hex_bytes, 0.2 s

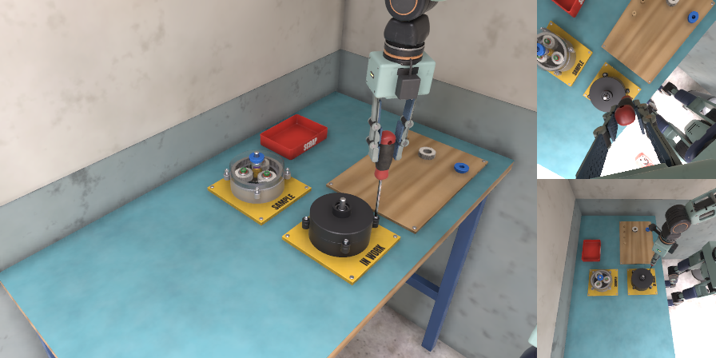R 217 490 743, -1 100 0, 99 1 14, 32. Base. Camera 1583, -1 60 80, 100 1 0

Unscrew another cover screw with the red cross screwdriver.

7EF7F87FF80380027BFF9800800800
